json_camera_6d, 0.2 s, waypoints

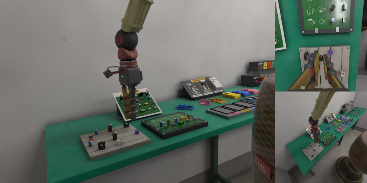R -21 88 734, 6 98 20, 44 15 -89, 9. Base. Camera 1111, -7 -98 -20
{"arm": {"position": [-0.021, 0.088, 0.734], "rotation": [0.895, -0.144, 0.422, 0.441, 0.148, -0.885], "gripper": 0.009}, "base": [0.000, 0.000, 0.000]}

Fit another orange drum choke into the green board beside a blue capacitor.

{"arm": {"position": [0.028, 0.082, 0.753], "rotation": [0.893, -0.153, 0.424, 0.445, 0.145, -0.884], "gripper": 0.008}, "base": [0.000, 0.000, 0.000]}
